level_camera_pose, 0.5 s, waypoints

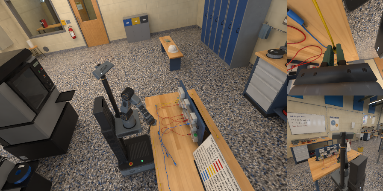R -88 1260 969, 8 92 39, -98 -1 21, 12. Base. Camera 1327, -10 65 75, 99 15 0
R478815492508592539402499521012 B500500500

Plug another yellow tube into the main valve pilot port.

R501803489528592528431499573000
